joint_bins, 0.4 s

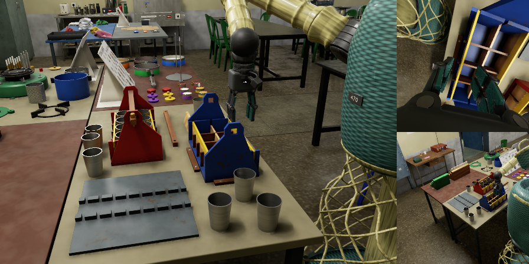R joints 127 50 54 139 100 69 -10, 482 -168 953, 0 -1 -100, 100 0 0, 50. Torso joints 608. Base. Camera 809 785 1337, -17 -90 -41, -98 20 -1

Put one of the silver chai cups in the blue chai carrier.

136 91 153 106 164 129 136 115 128 128 128 128
